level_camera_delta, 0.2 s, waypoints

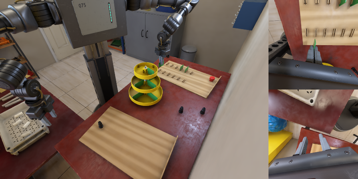R -438 538 388, 0 100 0, 11 0 99, 40. L 182 562 906, 0 100 -1, 58 -1 -82, 2. Base. Camera 679, -3 68 74, 100 5 0

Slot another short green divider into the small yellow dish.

R500501500500498500500 L500469456501523499498 B500500501
